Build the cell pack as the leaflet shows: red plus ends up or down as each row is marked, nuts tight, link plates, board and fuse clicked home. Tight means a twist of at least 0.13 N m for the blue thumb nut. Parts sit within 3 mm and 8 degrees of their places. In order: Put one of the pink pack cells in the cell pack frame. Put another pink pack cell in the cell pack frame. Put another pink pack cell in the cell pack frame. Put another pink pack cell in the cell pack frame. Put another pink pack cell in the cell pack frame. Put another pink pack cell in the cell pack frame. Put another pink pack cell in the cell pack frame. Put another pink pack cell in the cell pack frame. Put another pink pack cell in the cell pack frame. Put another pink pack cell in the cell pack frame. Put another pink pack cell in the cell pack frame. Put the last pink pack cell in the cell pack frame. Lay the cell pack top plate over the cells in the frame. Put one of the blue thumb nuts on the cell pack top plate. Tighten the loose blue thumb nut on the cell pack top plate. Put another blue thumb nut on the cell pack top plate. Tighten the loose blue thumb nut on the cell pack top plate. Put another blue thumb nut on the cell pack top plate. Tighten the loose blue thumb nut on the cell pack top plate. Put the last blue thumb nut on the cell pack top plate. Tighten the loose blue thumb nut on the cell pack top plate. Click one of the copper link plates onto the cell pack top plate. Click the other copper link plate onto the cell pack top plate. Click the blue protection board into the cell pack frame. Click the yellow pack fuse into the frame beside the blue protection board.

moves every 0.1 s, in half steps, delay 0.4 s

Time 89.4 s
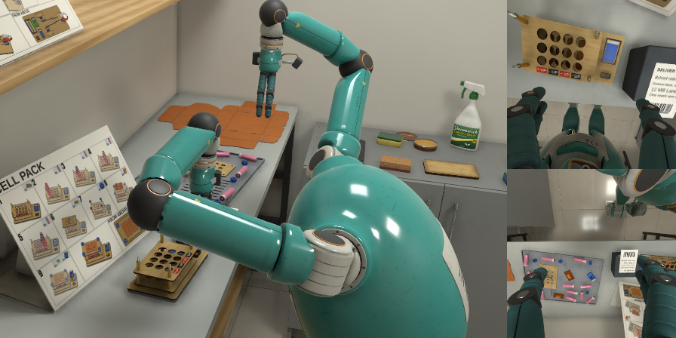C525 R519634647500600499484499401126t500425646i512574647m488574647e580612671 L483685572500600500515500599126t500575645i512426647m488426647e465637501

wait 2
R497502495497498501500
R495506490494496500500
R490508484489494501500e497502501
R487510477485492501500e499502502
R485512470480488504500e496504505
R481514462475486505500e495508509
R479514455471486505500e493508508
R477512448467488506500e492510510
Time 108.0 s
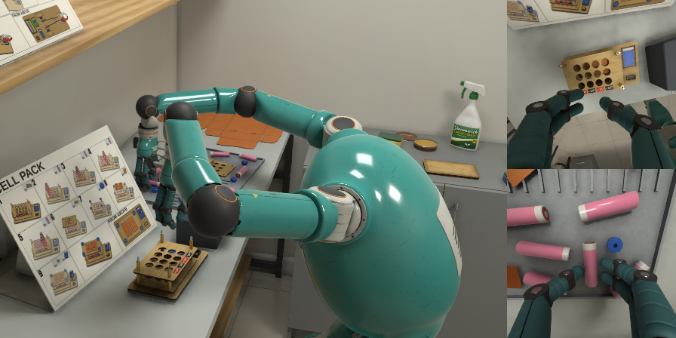C525 R435713680500600500471500404023t500479646i512520647m488519647e507652702 L469676558495600493552508585022t500520645i512481646m488481646e493634492

hold
Rt500501500m500501500
hold
Rt500502500
Rt500506500i500495500m500495500
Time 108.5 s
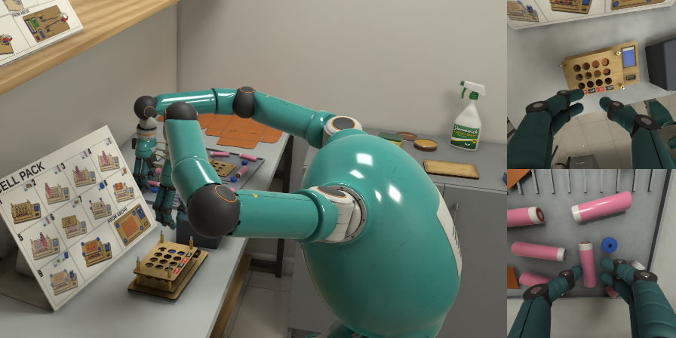C525 R435713679501600500470501405024t500478646i512520647m488519647e506653701 L469676558495600493552508585022t500520645i512481646m488481646e493634492

Rm500494500
Rt500507500i500494500m500494500
R499502497t500507499i500494499m500494499
Rt500502499i500494500m500499499
Rt500504499i500499500m500498499
Rt500508497i500497499m500495498
Rt500513495i500494497m500492497
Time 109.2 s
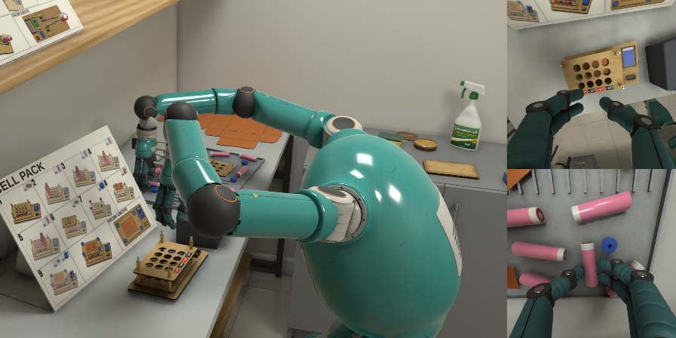C525 R435713679501600501470501405017t500481647i512516647m488516647e506652701 L469676558495600493552508585022t500520645i512481646m488481646e493634492

Rt500515494i500492496m500490496
hold
Rt500513495m500490497
hold
hold
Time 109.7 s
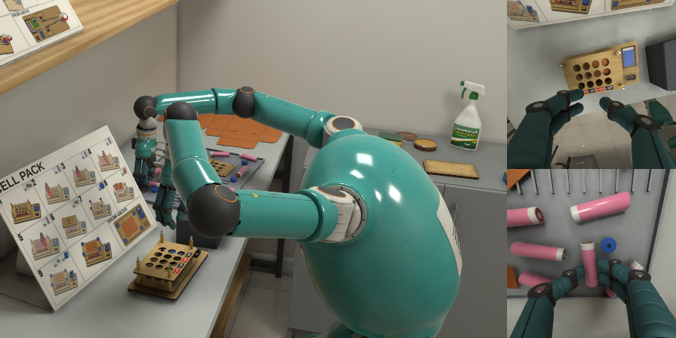C525 R435713679501600501470501405014t500483646i512514647m488515647e506653701 L469676558495600493552508585022t500520645i512481646m488481646e493634492

R500496500 L498500512t500507500i500492500m500492500
R500490500497502501500 L497498528
R499478502490510505500 L496496551
R501466503481520506500 L496494570t500503500
R506454502468534508500 L496492583i500499500m500499500
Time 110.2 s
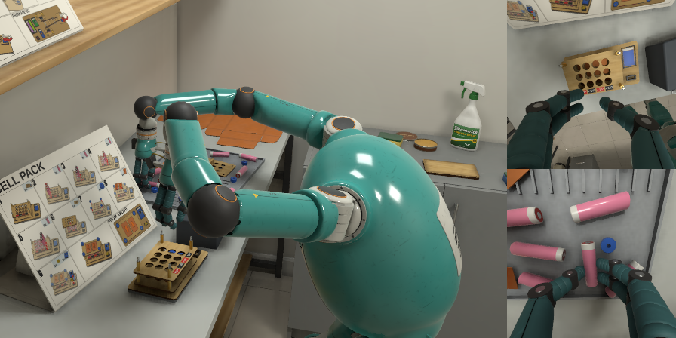C525 R435713679501600500470501405013t500484646i512513646m488514647e506653701 L469676558495600493552508585022t500520645i512481646m488481646e493634492

R512444495457546509500 L495492587
R519438485447554508500 L495494587e466488577
R528438473440558504500e568498570 L495494587e472486579
R538438462435556500500 L495494587e482476580
R542440455432552495500 L495492587e490470581
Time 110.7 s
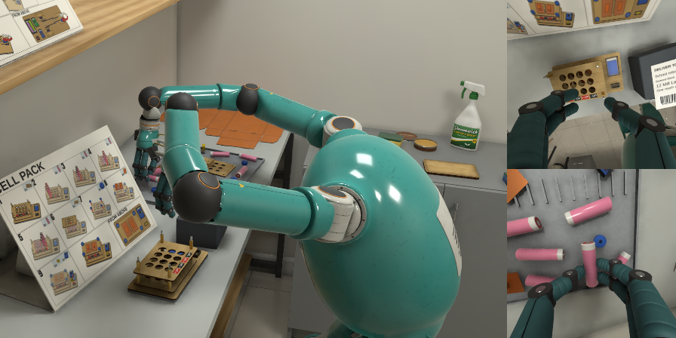C525 R435706678495599487456486411013t500484646i512514646m488514647e510651706 L467675573495600493552508585037t500527646i512473646m488473646e484633505

R545446452430548488500 L495492587e492478582
R546454450428544483500 L493494586e492490584
R545474445425538480500 L493494586e496494585
R548496442423534477500 L495494587
R549522440421526472500 L495494587
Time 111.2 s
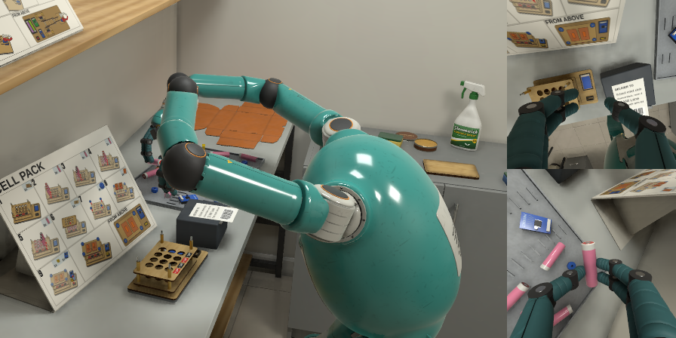C525 R442689669474579445422449464013t500484646i512514646m488514647e528652724 L466673597496600493552508585037t500528646i512473646m488473646e477628528

R547536440421520470500 L493492586
R543544445429516473500e534610507 L494494584
R536538453440510478500e531628495 L495496580
R528528467455506483500e525614487 L496504564
R517518480472502489500e518582485 L496514545
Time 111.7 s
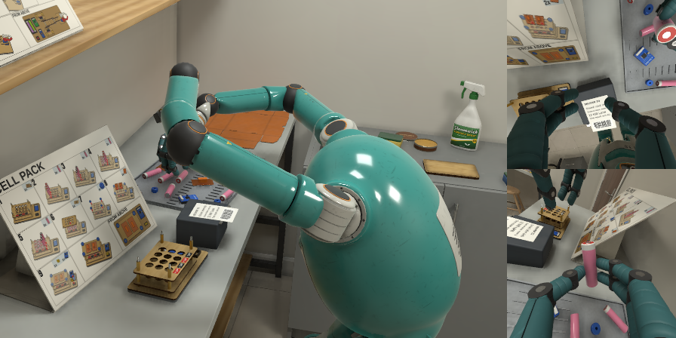C525 R454683653460536416411464527013t500484646i512514646m488514647e545660734 L464671621496600493552508585037t500528646i512473646m488473646e477626552

R508508490487500496500 L496516524
L499514508
L500510500
hold
L500500500
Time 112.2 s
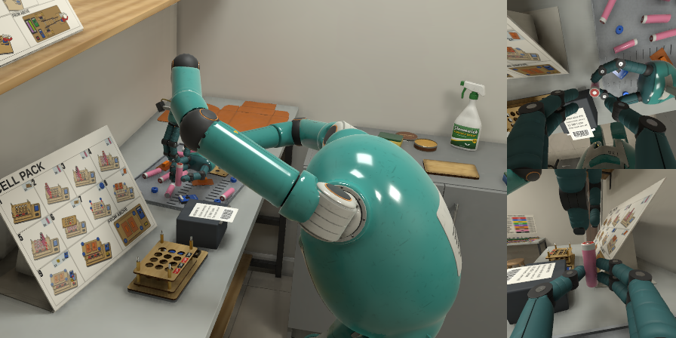C525 R463691642455501411411499545013t500484646i512514646m488514647e553688733 L463671640495600493552508585037t500528646i512473646m488473646e481627572

hold
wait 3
R501500498e497490503
Re497488503
hold
hold
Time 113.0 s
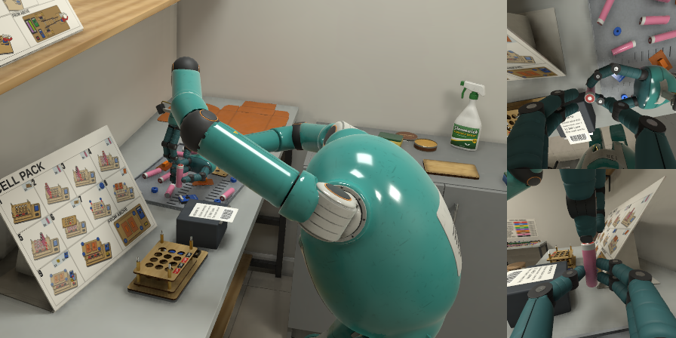C525 R463691642455500411411500545013t500484646i512514646m488514647e553689732 L463673641495600493552508585037t500528646i512473646m488473646e481628573

hold
L503506497499500497500t500495500i500505500m500505500
L506512496
L504520495t500495500
L501524496t500495500i500505500m500505500
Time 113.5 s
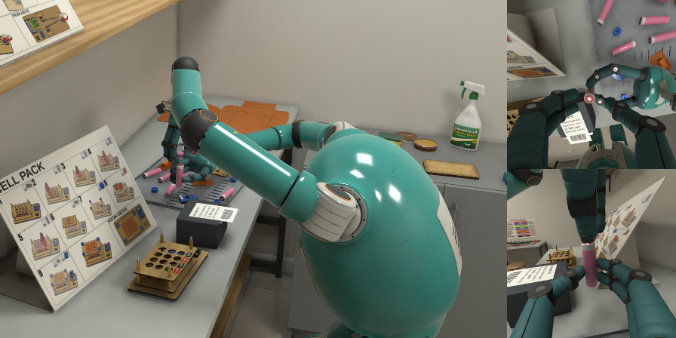C525 R463691641455500411411500545013t500484646i512514646m488514647e553688733 L463673641495600493552508585037t500528646i512473646m488473646e481628573

Rt500512496i500491497m500489496 L501522498t500495500i500504500m500504500
L501518498t500495500i500504500m500504500
L500512500t500495500i500505500m500505500
Lt500495500
Lt500495500i500505500m500505500
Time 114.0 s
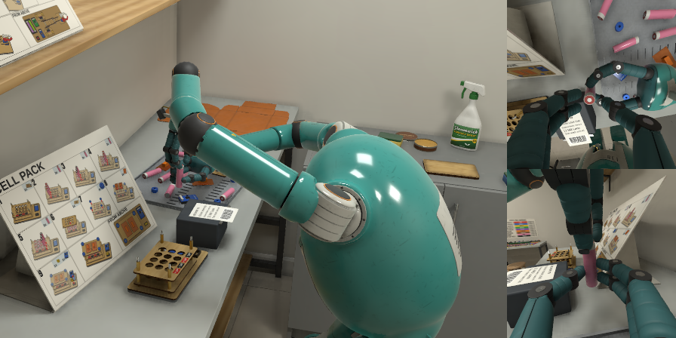C525 R463691641455500411411500545013t500484646i512514646m488514647e553688733 L464677640496600493553508585026t500522646i512478646m488478646e480630571

L500500500t500495500i500505500m500505500
Lt500495500i500501500m500505500
Lt500499500i500501500m500501500
Lt500495497i500504498m500503498
Lt500492496i500508497m500506497
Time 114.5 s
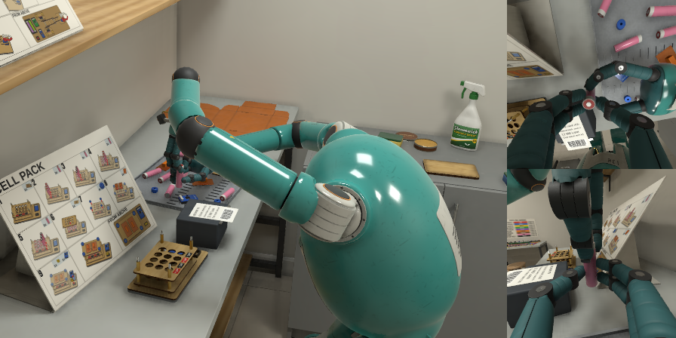C525 R463691641455500411411500545013t500484646i512513646m488514647e553688733 L464680640496600493552508585013t500514646i512484647m488485646e479631571

Rt500509497i500493498m500492497
Rt500503499i500498499m500497499 Lm500505498
Rt500499500i500501500m500501500
Rt500498500i500502500m500502500
Rt500497500i500503500m500504500
Rt500497500i500504500m500504500
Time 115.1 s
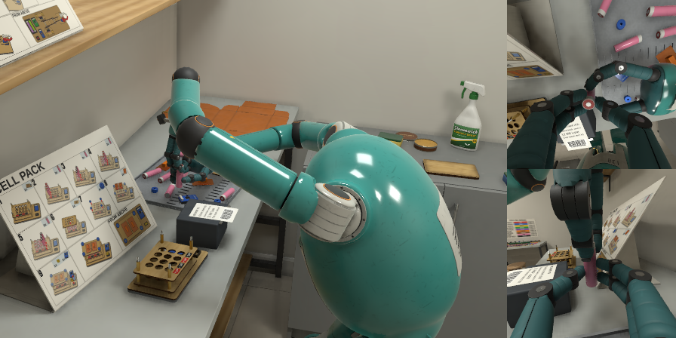C525 R463691641455500411411500545013t500484646i512514646m488514647e553688733 L464680640496600493552508585009t500512645i512485646m488487646e479631571

Ri500503500
Lt500492497
Rt500500499i500501500
Rt500501499 Lm500505498
Li500508497
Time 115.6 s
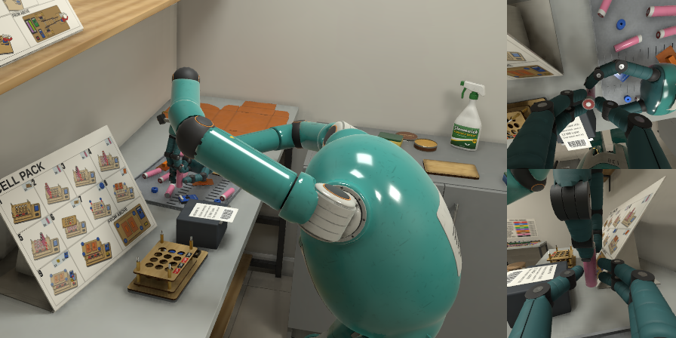C525 R463691641455500411411500545021t500479646i512517647m488518647e553688733 L464680640496600493552508585009t500512645i512486646m488487646e479631571

R503500505 L499498496t500491496m500506498
R505500510m500500499 L495498490
R506500519503500499500e517502506 L492496480
R505498529505500497500e519498506 L492494468
R500498544515500492500e517476512 L493492445
R495498555525500487500e513450517 L495492425t500491496i500509497
R486498563533500481500e499430515 L501496406m500507498
R477498570541500478500e486416510 L506496392t500490496
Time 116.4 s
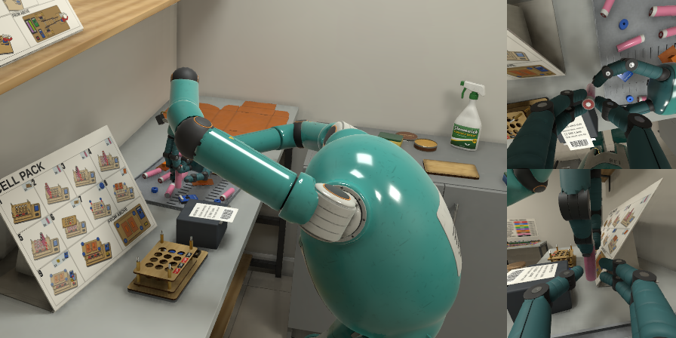C525 R464691644455501411411500545022t500480646i512519647m488519647e555688733 L463679637496600493553508585008t500512645i512486646m488487646e478631569

R472498573548500476500 L507498387
R471498577550500476500 L509498383e508498385
R470496579550502476500 L509496383e518496386
R469498576549502474500 L509498383e526502388
R470500574549502474500 L509500383e533506391
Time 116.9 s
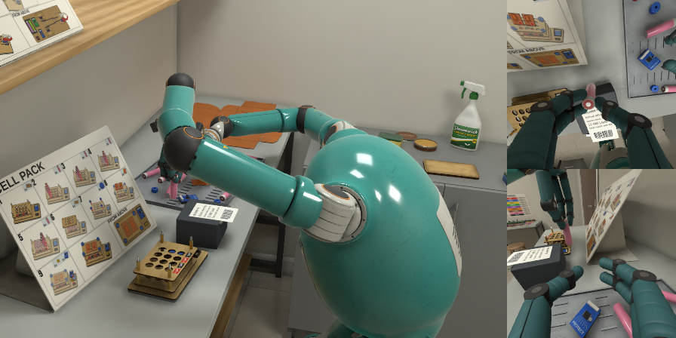C525 R462691659457529414411501545022t500480646i512519647m488519646e556674737 L462678616496600493553508585008t500512645i512486646m488487646e475630546

R468500572550502476500 L507498382
R473502565550502476500 L509498383
R476510553550502474500 L510500385
R481520534550500474500 L509502396
R486528518550500476500 L506508411
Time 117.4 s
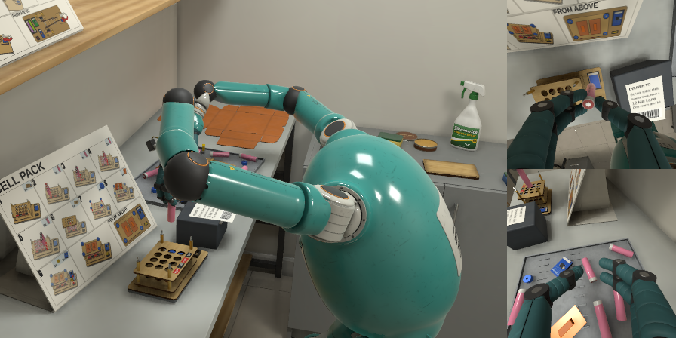C525 R454692681469572438411502546022t500480646i512519647m488519646e545659734 L465677584496600493552508585008t500512645i512486646m488487646e480630515

R492532506545500479500e446478459 L503516438
R497530497538500481500 L504522461500498500500
R497524495527500488500 L504526482
R499516496517500493500 L500526494
R501508498509500497500 L500520500
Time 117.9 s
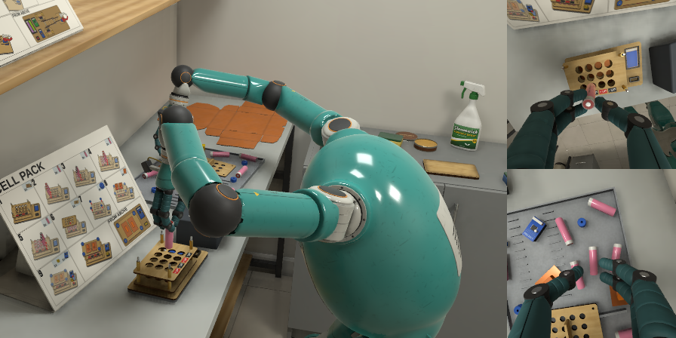C525 R449696695489597477412501548022t500480646i512519647m488519646e528653724 L467678555496600493553508585008t500512645i512486646m488487646e495634490

L499512502e502496501
L500506500
hold
hold
hold
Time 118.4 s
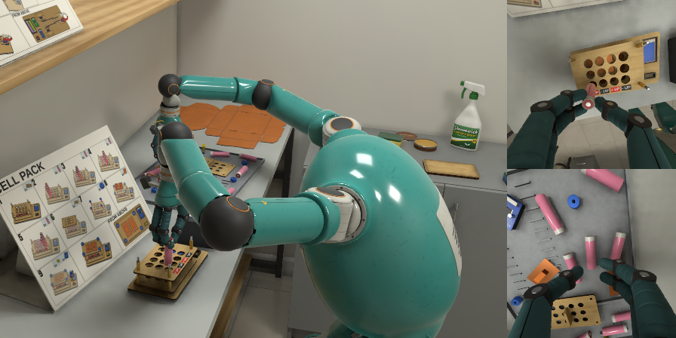C525 R449701695500600500413500549022t500480646i512519647m488519646e520651718 L467684550496600493552507585008t500512645i512486646m488487646e499636485

R500510500 L499502502
R501520498 L499504502499500497500
R499532497 L499508502499500496500
R499540497499500497500 L499512502499500496500
R500540500 L499512502
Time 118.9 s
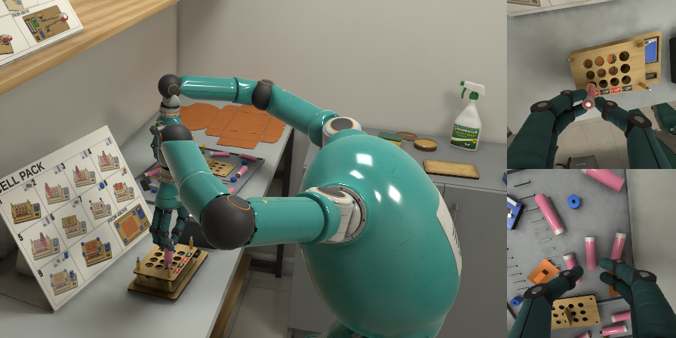C525 R449701695499600500413499548022t500480646i512519647m488519646e520651718 L467685549496600493552508585008t500512645i512486646m488487646e499636485

R500534500 L500512500
R500524500 L500510500
R500514500 L500506500
R498508499
hold
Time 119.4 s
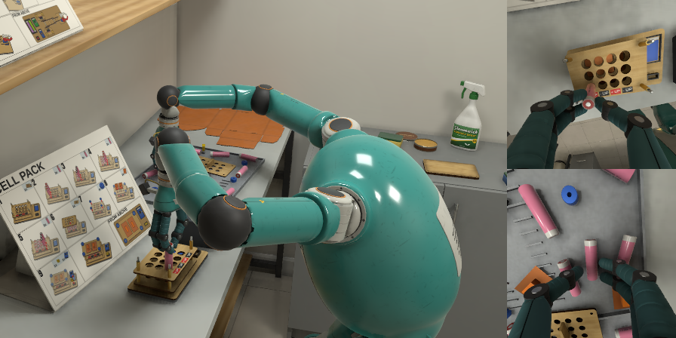C525 R449711695501600500413501548022t500480646i512519647m488519646e520655718 L467688550499600493552507585008t500512645i512486646m488487646e498636486

hold
Rt500505500i500495500m500496500 L500510500
L500518500
Rt500505500i500495500m500496500 L500526500
R500502500t500506500i500494500m500496501 L498530499
Rt500501499i500499499m500495500 L498524499
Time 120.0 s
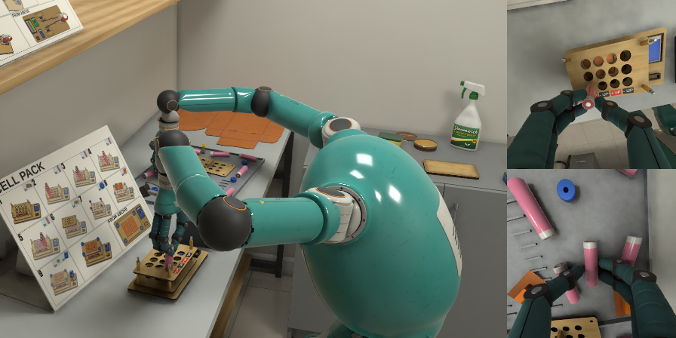C525 R449713695501600500412501548022t500480645i512519647m488519646e520657718 L468689550499600493552507585008t500512645i512486646m488487646e498637486

Rt500503499i500498499m500499500 L500514500
Rt500507497i500495498m500496498 L500508500
Rt500512495i500492497m500494497 L500504500
Rt500513495i500491497m500493497
Rm500493497
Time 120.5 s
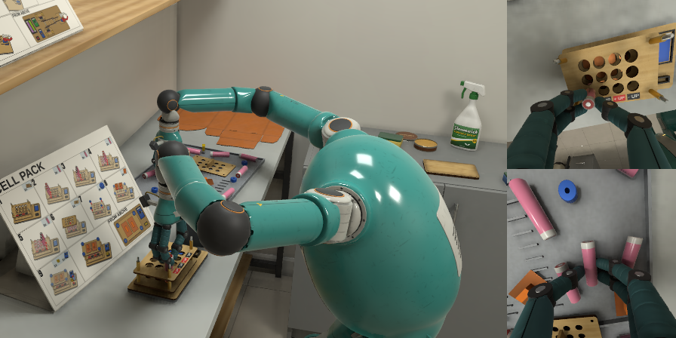C525 R449713695501600499412501548015t500482646i512514647m488515647e520657718 L467695550499600493552507585008t500512645i512486646m488487646e498639486

Lt500493497i500507497m500505498
R498496499 Lt500498499i500502499m500502499
R500490500499500502500t500511496 Lt500501500i500499500m500499500
R500476500492500506500 Lt500502500i500498500m500497500
R502464501482500509500 L501498498t500503500i500497500m500496500
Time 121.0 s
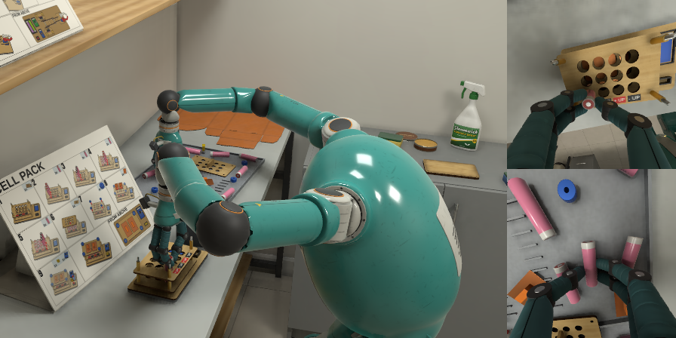C525 R449713695501600499412501548013t500484645i512514647m488515646e520657718 L467696550499600493552507585008t500512645i512486646m488488646e497639486

R506452496472500514500 L501488498t500504500i500496500m500495500
R509442486462498519500e546486534 L501476503t500513500i500487500m500485501
R514434471455498523500 L501462515i500490500m500484501
R517434455450498526500 L499452535i500494500m500491500
R521442442448498525500 L497458568
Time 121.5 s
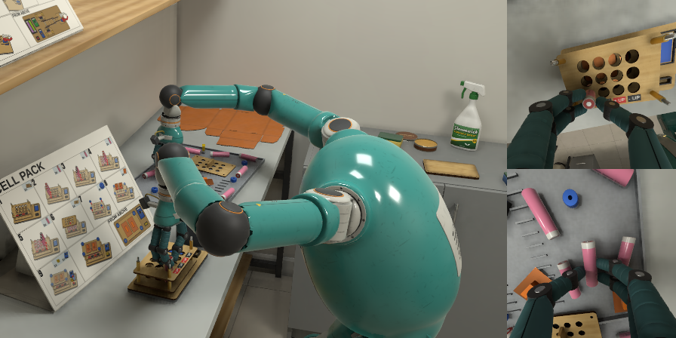C525 R449709695497600493413501549013t500484645i512514647m488515646e522656720 L467696550499600493552507585012t500515645i512484647m488487646e497639486

R524440434448498525500 L494464597m500501500
R523448428448498525500 L495472614499500502500
R524458426447498527500 L495474620e444476608
R525478422445498526500e548526520 L493476624
R526500420445496526500 L495476625
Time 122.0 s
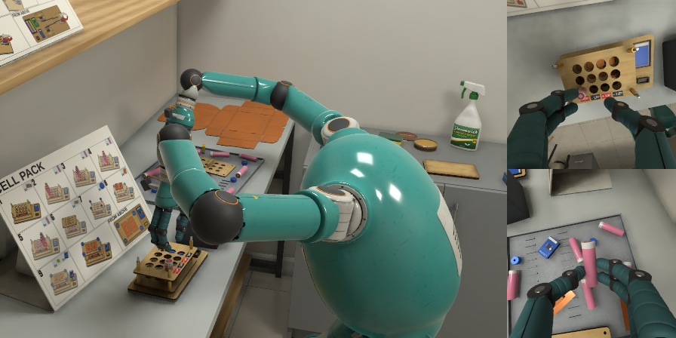C525 R452692684476586454412501547013t500484645i512514647m488515646e537655730 L467687558499600493552507585037t500527646i512474647m488473646e492635492

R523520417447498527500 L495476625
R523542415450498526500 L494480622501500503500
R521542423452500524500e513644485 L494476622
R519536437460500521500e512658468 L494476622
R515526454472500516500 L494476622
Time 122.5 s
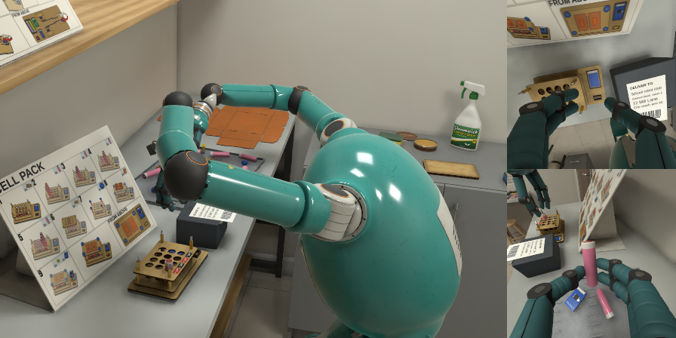C525 R458682662460546421411501545013t500484645i512514647m488515646e550662736 L466679590498600492552508585037t500528645i512474647m488473647e478630522

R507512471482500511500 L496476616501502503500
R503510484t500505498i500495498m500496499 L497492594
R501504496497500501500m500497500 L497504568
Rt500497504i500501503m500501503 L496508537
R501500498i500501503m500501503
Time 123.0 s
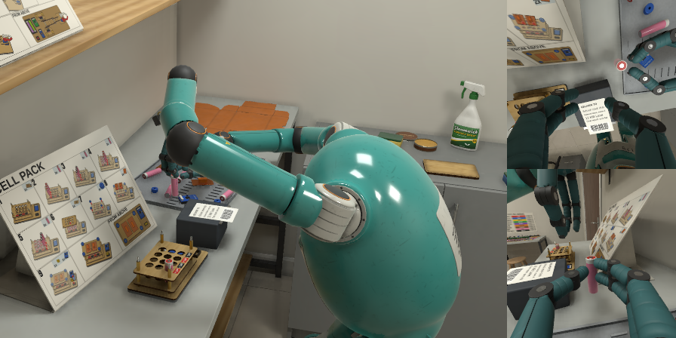C525 R463690644455505411411500545002t500491643i512509645m488510645e554695731 L464673624497600492552508585037t500528645i512474647m488473647e477627556

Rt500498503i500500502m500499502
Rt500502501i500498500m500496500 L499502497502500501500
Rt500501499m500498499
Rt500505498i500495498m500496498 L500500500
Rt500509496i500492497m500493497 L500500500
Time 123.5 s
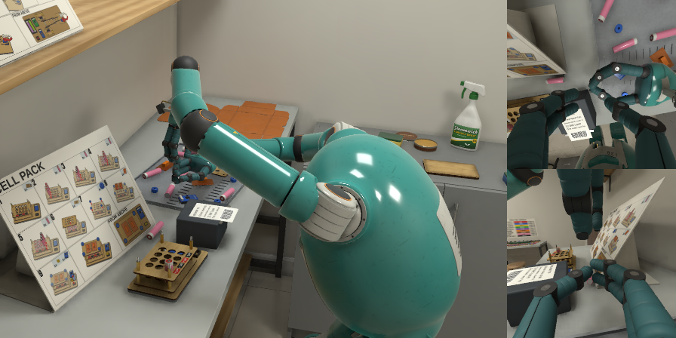C525 R463691642455500411411500545000t500492644i512506646m488508646e555699729 L463672640496600492552508585037t500528645i512474647m488473647e481628573

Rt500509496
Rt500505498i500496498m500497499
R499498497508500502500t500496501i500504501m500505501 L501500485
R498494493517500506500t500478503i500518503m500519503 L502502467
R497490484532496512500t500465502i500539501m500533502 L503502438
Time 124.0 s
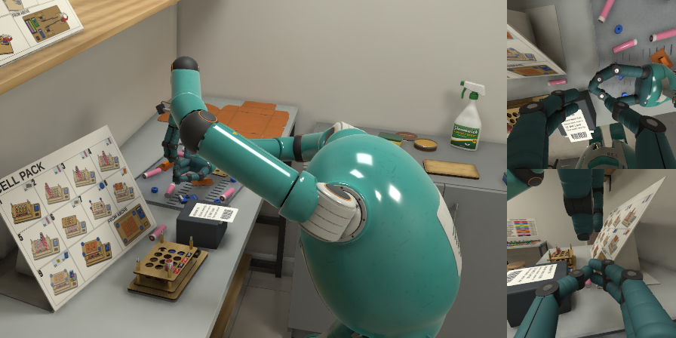C525 R463691641455500411411500545000t500495644i512503646m488504645e554699729 L463673640496600493552508585037t500528645i512474647m488473647e481628572

R495486477547494517500t500463501i500534501m500537501 L506502411
R494480473560490522500t500475499i500525499m500526499 L507502395
R493476470568484524500i500514499m500515499 L507504389
R491478470572478525500m500506499 L507504387
R489480469574474524500i500504499 L507504387e508502385
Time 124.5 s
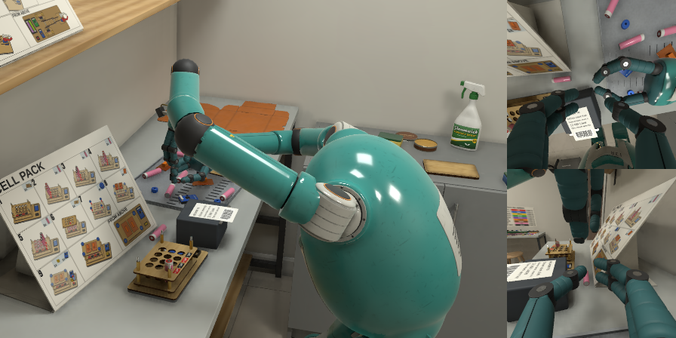C525 R463690640456510411410490543024t500478647i512518648m488519648e551692731 L464673632496600493552508585037t500528645i512474647m488473647e478628564

R488482467573470522500 L508504385e518500388
R488486465570464518500 L506504384
R489492463567458513500 L507504387
R488498460566456509500 L507506387
R488502460564452504500 L507504389
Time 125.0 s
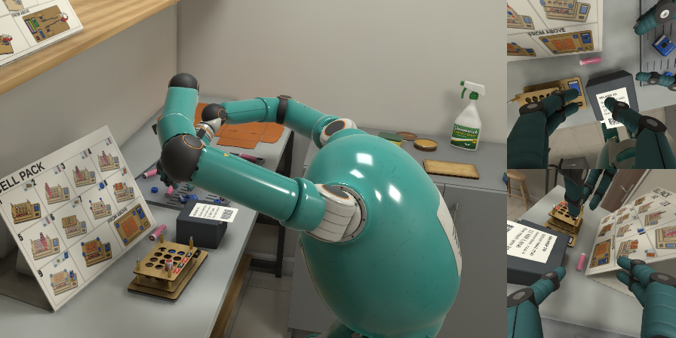C525 R461686632464554424412452508075t500453646i512545647m488545647e534665729 L466674602496600494552508585037t500528645i512474647m488473647e476629533

R488502458563448500500e424444385 L507504393
R488504458558446496500e436448378 L506502418e548506431
R488508460553448492500 L503502446e536500455
R485518462543456491500 L502500473499500502500
R483532461532468492500
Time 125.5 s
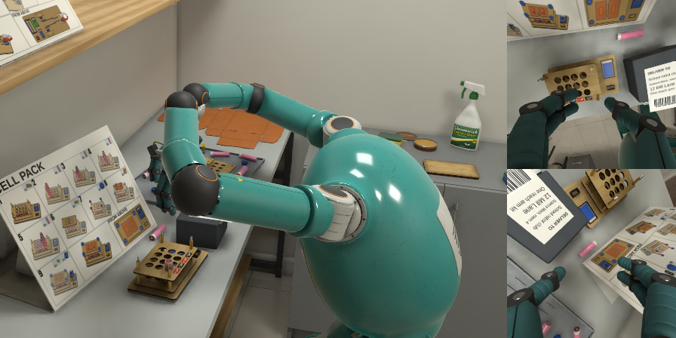C525 R458685623481589458428458444076t500453646i512546646m488546647e510651707 L468675571496600494552507585037t500528645i512474647m488473647e485632504

R484544465521480494500
R484550472509490497500
R489548482
R495542490
R497530495499500502500
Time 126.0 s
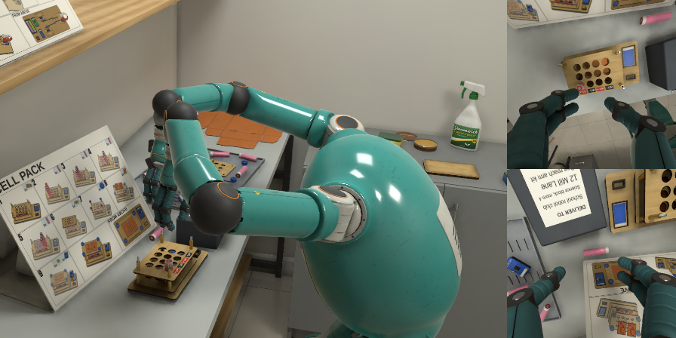C525 R454689613499600496461495408076t500453646i512546646m488546647e497643676 L469676558496600493552508585037t500528645i512474647m488473647e494633492

R499520497
hold
R500504500
hold
hold
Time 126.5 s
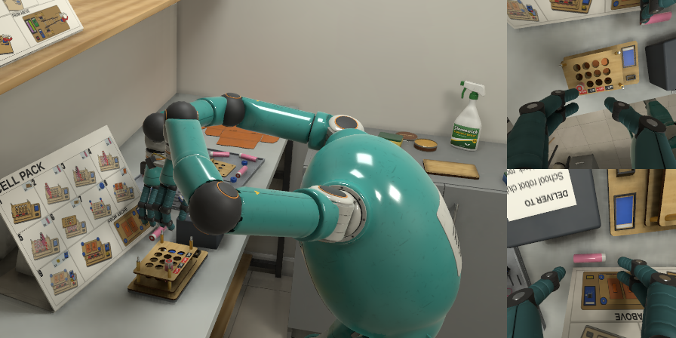C525 R452701608500600500465500406076t500453646i512546646m488546647e495648669 L469676558496600493552508585037t500528645i512474647m488473647e493633492

hold
R499506502
R501514504
R501526504500502500500
R501532504
R503532505
R501528504e500508506
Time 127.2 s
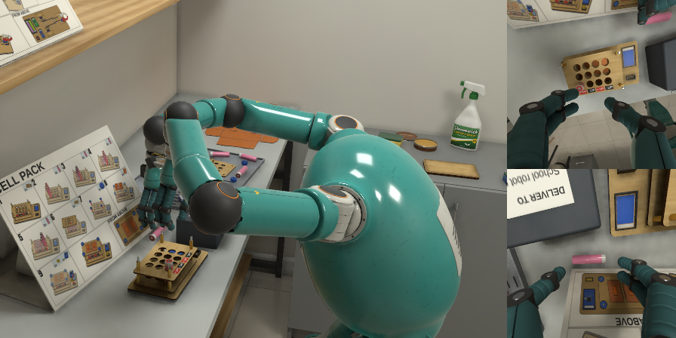C525 R452703608500600500465500406076t500453646i512546646m488546647e495649669 L469676558496600493552508585037t500528645i512474647m488473647e493632492

R499526502
R500520500
R501516498
R500510500
R500506500
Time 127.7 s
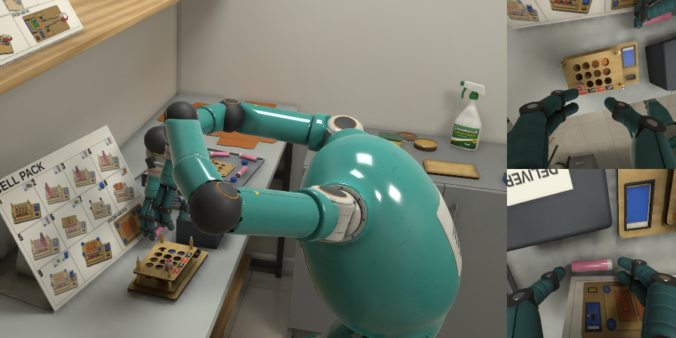C525 R452711610500600500464500407076t500453646i512546646m488546647e494653671 L469676558496600493552508585037t500528645i512474647m488473647e493633492

hold
hold
hold
Rt500505500i500495500m500495500
hold
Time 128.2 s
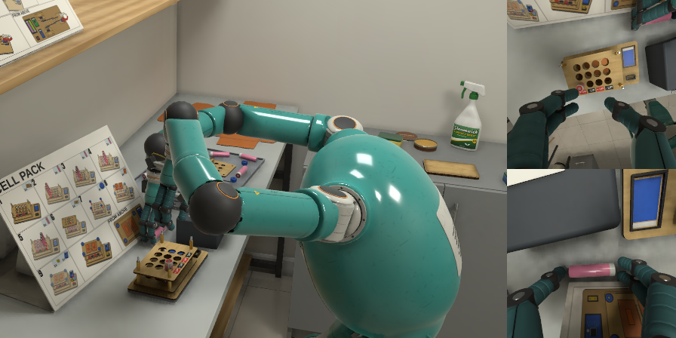C525 R452714610500600500464500407076t500453646i512546646m488546647e494655671 L469676558496600493552508585037t500528645i512474647m488473647e493633492

Ri500495500m500495500
Rt500505500i500495500m500495500
Ri500495500m500495500
Rt500505500i500495500m500495500
Rt500499500i500500501m500495500
Rt500502500i500499500m500499500
Rt500507499i500495499m500496499
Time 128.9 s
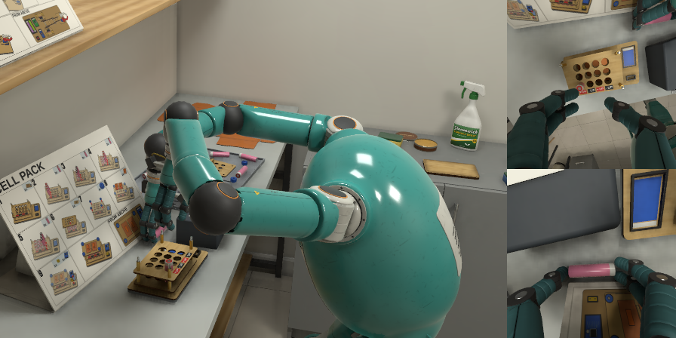C525 R452714610500600500464500407065t500458646i512541646m488540647e494655671 L469676558496600493552508585037t500528645i512474647m488473647e493633492

Rt500512498i500492499m500493499
Rt500513498i500491499m500492499
Ri500490499m500491499
hold
hold
Rt500512498
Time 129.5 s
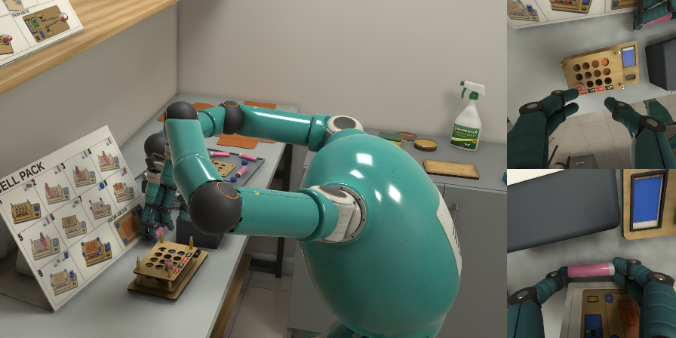C525 R452714610500600500464500407060t500461645i512538647m488537647e494655671 L469676558496600493552508585037t500528645i512474647m488473647e493633492

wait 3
R500496500
R499490502
R503478505
R505466512
R507460525
R511460544
R515468564
R515476583e525484573
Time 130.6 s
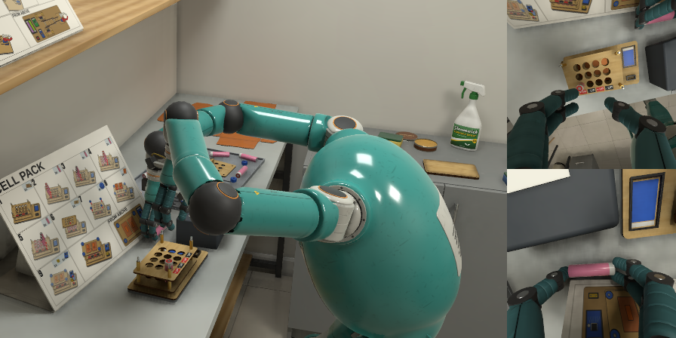C525 R452712610500600500464500407059t500461645i512538647m488537647e495654672 L469676558496600493552508585037t500528645i512474647m488473647e493633492

R514482593e530488577
R510486598e534492576
R501494599e536496571
R493500599
R485502598
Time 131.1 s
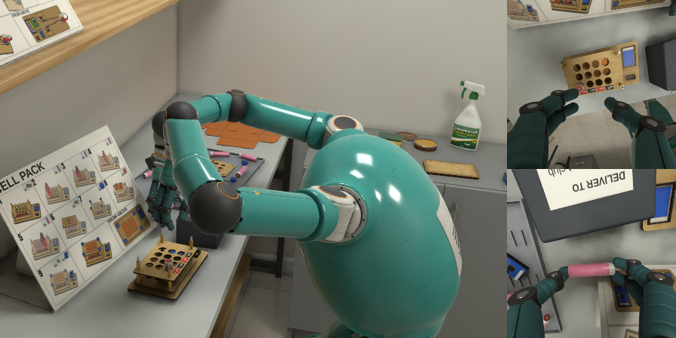C525 R455703624500600500464500407059t500461645i512538647m488537647e499649685 L469676558496600493552508585037t500528645i512474647m488473647e493633492

R480504599
R480504599
R480504599
R480504599e527498532
R481506597
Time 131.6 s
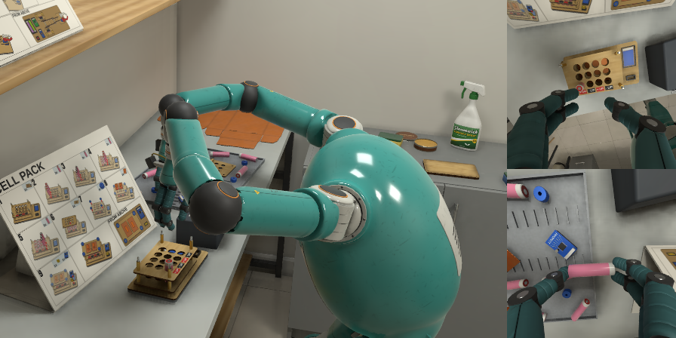C525 R455701651500600499464499407059t500461645i512538647m488537647e508649704 L469676558496600493552508585037t500528645i512474647m488473647e494632492

R483510585502502501500
R486518569
R490528543
R495536522
R498536508
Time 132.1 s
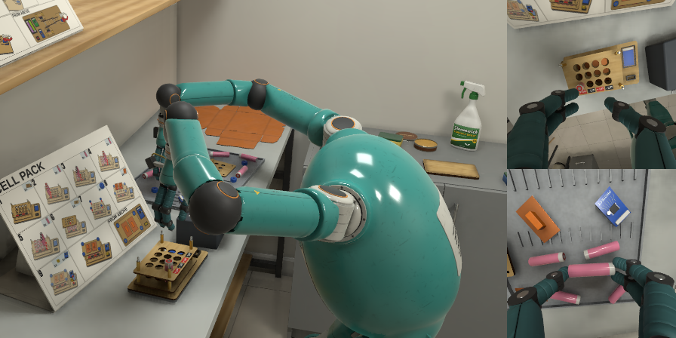C525 R450703678500600499464499407059t500461645i512538647m488537647e516650713 L469676558496600493552508585037t500528645i512474647m488473647e493632492

R499530502
R500518500
R500510500
hold
hold
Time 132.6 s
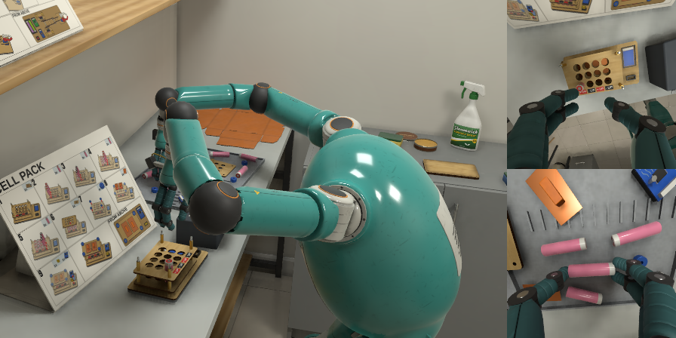C525 R448710689500600500463500407059t500461645i512538647m488537647e518654716 L469676558496600493552508585037t500528645i512474647m488473647e493632492

hold
R500502500
hold
R500500500
hold
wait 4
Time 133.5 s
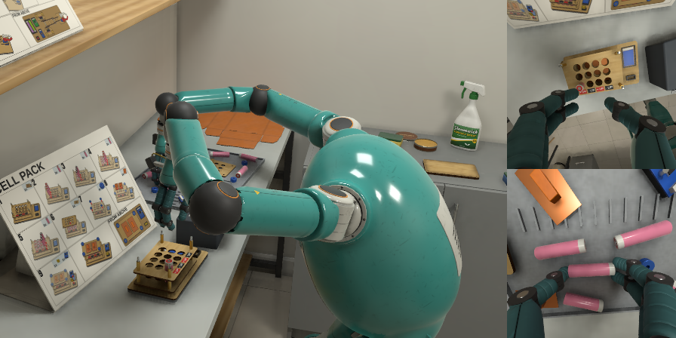C525 R448713689500600500463500407059t500461645i512538647m488537647e518655716 L469676558496600493552508585037t500528645i512474647m488473647e493632492

Rt500511499
R501500498500498500500t500505500i500495500m500496500
Rt500499500i500501500m500501500
R500500500t500499500i500502500m500502500
Rt500498500i500503500m500503500
Rt500497500i500504500m500504500
R500498500t500495500i500505500m500506500
R500490500t500496500i500503500
R500478500t500498500m500503500
R500464500
